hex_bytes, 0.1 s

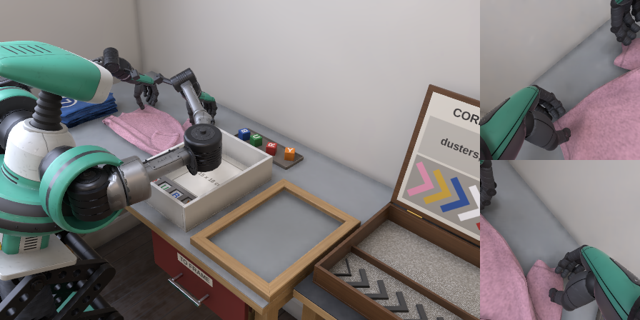R -130 843 1484, -1 100 1, 42 0 91, 28, tips 15 26 124, 21 68 125, 4 68 125, -12 69 121, -28 71 109. L -315 844 1598, 2 100 1, -71 3 -70, 26, tips 15 -26 124, 21 -67 125, 4 -67 125, -12 -68 122, -28 -71 109. Base. Camera 873, 1 56 83, 100 -2 0

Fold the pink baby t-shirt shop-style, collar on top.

7FF803818800800800B798008008008008008008008008008008008008008008007FB803818800800800BA5800800800800800800800800800800800800800800800800800800
